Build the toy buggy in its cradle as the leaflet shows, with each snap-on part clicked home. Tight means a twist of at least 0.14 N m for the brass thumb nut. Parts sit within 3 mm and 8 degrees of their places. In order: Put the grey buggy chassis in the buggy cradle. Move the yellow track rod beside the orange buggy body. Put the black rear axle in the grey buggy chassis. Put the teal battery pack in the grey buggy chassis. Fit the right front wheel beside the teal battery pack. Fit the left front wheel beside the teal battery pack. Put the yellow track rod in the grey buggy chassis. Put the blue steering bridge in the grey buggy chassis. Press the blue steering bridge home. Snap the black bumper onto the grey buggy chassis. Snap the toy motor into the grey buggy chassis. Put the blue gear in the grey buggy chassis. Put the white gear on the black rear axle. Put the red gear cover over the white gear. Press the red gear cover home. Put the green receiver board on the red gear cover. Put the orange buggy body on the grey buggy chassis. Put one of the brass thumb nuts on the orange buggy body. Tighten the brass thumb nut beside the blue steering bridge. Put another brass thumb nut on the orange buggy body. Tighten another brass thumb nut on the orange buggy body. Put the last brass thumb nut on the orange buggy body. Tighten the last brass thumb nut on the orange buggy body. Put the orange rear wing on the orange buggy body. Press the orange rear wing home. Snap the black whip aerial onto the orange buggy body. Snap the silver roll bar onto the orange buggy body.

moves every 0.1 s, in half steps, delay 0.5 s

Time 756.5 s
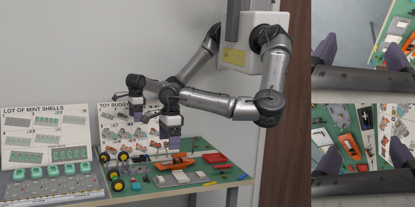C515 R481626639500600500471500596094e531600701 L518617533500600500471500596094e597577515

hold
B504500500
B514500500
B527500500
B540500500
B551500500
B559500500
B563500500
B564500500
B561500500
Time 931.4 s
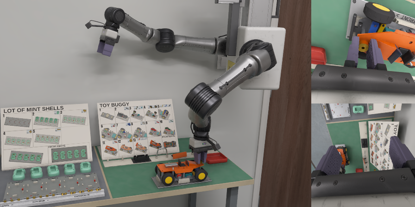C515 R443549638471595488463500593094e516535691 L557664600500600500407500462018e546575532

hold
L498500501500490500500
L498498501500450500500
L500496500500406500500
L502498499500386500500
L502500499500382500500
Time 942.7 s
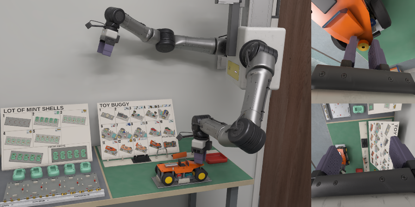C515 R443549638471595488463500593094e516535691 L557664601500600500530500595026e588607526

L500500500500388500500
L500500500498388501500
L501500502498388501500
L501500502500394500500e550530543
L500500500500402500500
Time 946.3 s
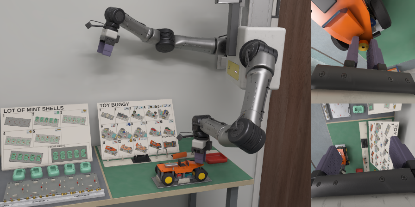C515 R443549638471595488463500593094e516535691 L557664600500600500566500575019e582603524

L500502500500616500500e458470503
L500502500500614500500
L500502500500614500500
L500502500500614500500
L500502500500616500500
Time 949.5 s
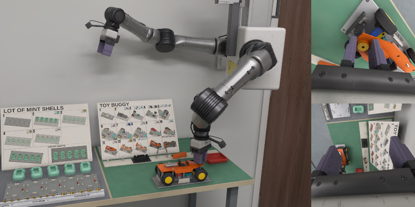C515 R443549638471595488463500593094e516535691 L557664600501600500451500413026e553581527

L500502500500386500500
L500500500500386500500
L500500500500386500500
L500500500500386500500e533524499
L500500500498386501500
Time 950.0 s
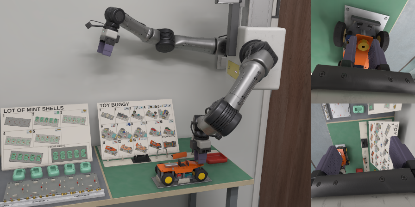C515 R443549638471595488463500593094e516535691 L557664601500600500551500414026e565590524

L500500500498388501500
L501500502500388500500
L500500500500386500500
L500500500500386500500
L500500500500386500500e535524508
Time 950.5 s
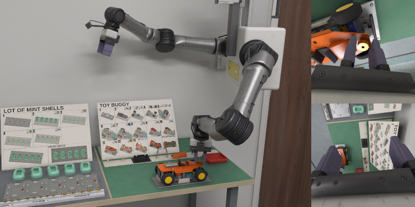C515 R443549638471595488463500593094e516535691 L557664600500600500600500502026e574597523

L500500500500386500500
L498500501498386501500
L501502502498386501500
L501502502500388500500e540528516
L500500500500388500500
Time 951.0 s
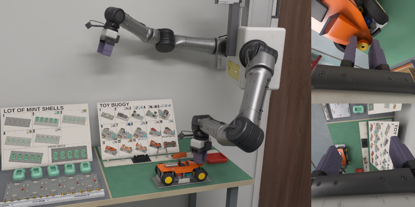C515 R443549638471595488463500593094e516535691 L557664600501600500548500587026e585604525

L499500498500386500500
L500500500500386500500
L503500500500390500500e547530528
L500500500498398501500
L500500500498422501500
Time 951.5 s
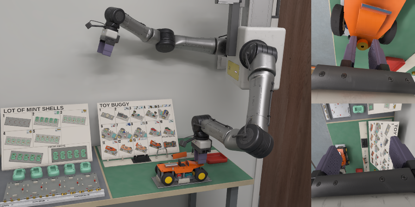C515 R443549638471595488463500593094e516535691 L557664600501600500449500586026e595612529

L500500500500454500500
L500500500500478500500
hold
L500500500500498500500
L500500500
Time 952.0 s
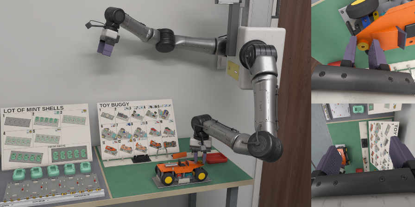C515 R443549638471595488463500593094e516535691 L557664601500600500400500506026e608620537

hold
hold
L500500500500500500483
hold
L500500500
hold
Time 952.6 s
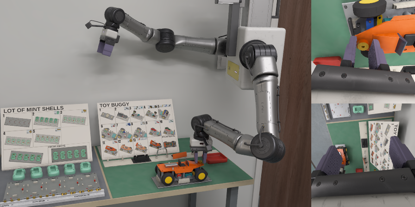C515 R443549638471595488463500593094e516535691 L557664600501600500400501500026e609621538

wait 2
L500500500500526500500
L500500500500570500500
L500500500500602500500e448466463
L500500500500612500500
L499500498500614500500
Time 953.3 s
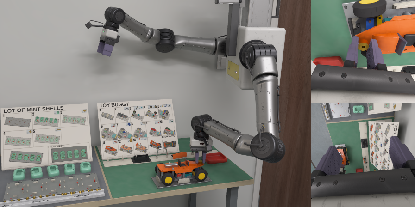C515 R443549638471595488463500593094e516535691 L557664600501600500400501500019e609621538

L500500500500614500500
L500500500500614500500
L500500500502612499500e452468480
L500500500502612499500
L500500500500614500500
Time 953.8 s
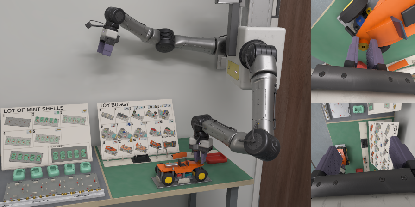C515 R443548638471595488463500593094e516535691 L557664600500600500427500568019e598613530

L500500500500614500500
L500500500500614500500
L500502500500614500500e458470493
L498502501500614500500
L498502501500612500500
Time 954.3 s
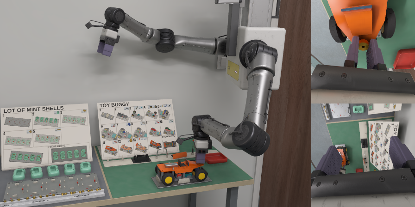C515 R443549638471595488463500593094e516535691 L557664600500600500532500595019e586606525

L500502500500614500500
L500502500500614500500
L500502500500614500500
L500502500500614500500
L500502500500614500500e457470505
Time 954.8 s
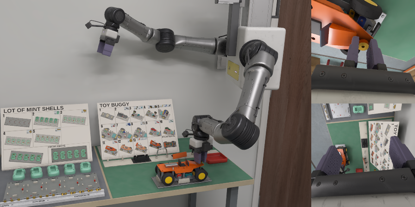C515 R443549638471595488463500593094e516535691 L557664600500600500598500520019e576598524

L500502500500614500500
L500502500500614500500
L500502500500612500500
L500502500500614500500
L501502502500616500500
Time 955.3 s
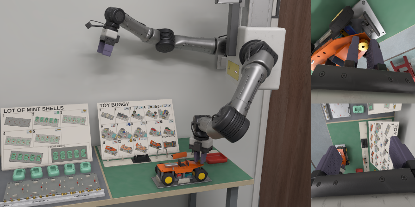C515 R443549638471595488463500593094e516535691 L557664600500600500573500432018e566591524

L500502503500616500500
L500502503500612500500
L500502503500604500500
L501500502500582500500
L501500502500550500500
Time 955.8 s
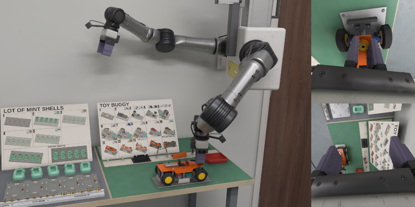C515 R443549638471595488463500593094e516535691 L557664600500600500479500402018e556583526

L500500500500524500500
L500500500500510500500
hold
hold
L500500500500500500510
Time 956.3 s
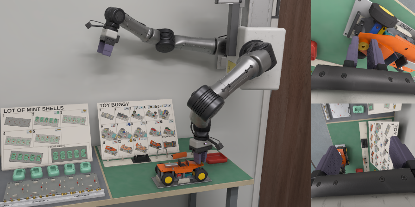C515 R443549638471595488463500593094e516535691 L557665600500600500412500453020e547576531

L500500500500500500507
hold
hold
hold
hold
L500500500500474500500
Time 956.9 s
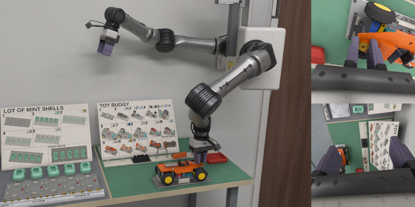C515 R443549638471595488463500593094e516535691 L557665600500600500409500459019e546576531

L500498500500428500500
L501498502500394500500
L502500499500382500500
L500500500500380500500
L500500500500382500500
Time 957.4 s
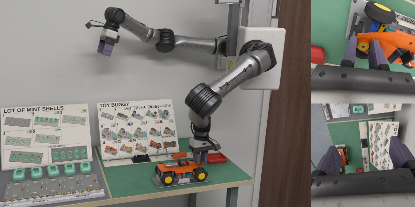C515 R443548638471595488463500593094e516535691 L557664600500600500412500453026e547576531

L500500500500386500500e536528489
L500502500500394500500
L500500500500418500500
L500500500500450500500
L500500500500478500500
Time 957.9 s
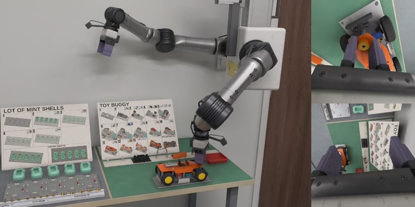C515 R443549638471595488463500593094e516535691 L557664601500600500485500401026e559586525

L500500500498492501500
L500500500
L500500500500500500500
hold
hold
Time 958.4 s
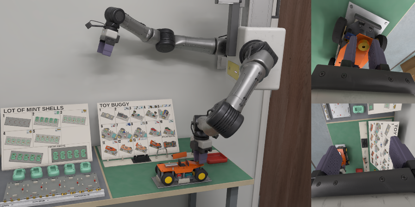C515 R443549638471595488463500593094e516535691 L557664600501600500555500417026e565590524

L498500501500500500483
hold
L500500500
hold
hold
hold
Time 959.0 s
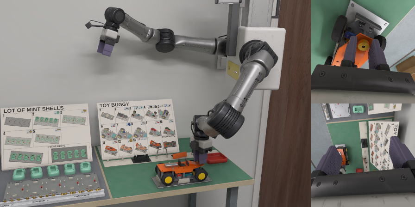C515 R443549638471595488463500593094e516535691 L557664600500600500556500417026e565590524

L500500500500524500500
L500500500500566500500
L500500500500592500500
L500502500500594500500
L500502503502576499500
L500500503502548499500
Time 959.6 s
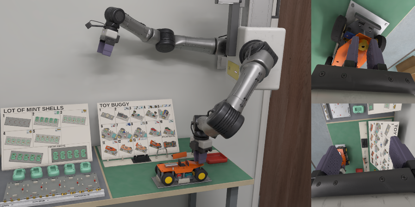C515 R443549638471595488463500593094e516535691 L557664600500600500555500416019e564590524

L500500503500524500500
hold
L501500502500504500500
hold
hold
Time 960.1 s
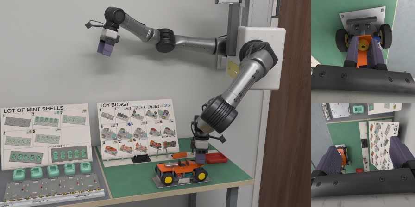C515 R443549638471595488463500593094e516535691 L557664600500600500486500401019e558585526

hold
hold
L500500503500524500500
L500500503500548500500
L498500501500558500500
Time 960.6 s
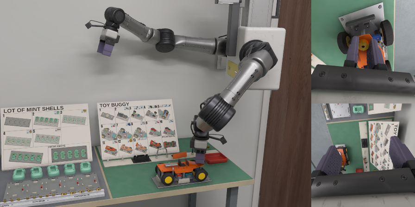C515 R443549638471595488463500593094e516535691 L557664600500600500481500402019e557585526

L500500500500556500500e474478511
L500500500500552500500
L501500502502548499500
L501500502502534499500
L501500502500520500500
hold
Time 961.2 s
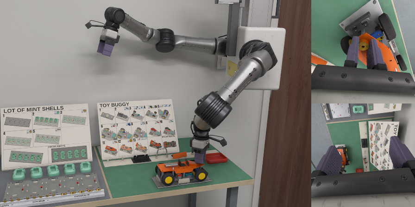C515 R443549638471595488463500593094e516535691 L557664600500600500447500415019e553581528

hold
hold
hold
hold
L500500500500502500510
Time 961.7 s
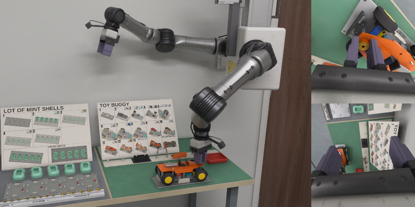C515 R443549638471595488463500593094e516535691 L557664600500600500428500431019e550579529

L500500500500502500507
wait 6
L500494500
L501486502500498500500
L500478517500490500500
L501474543500476500500
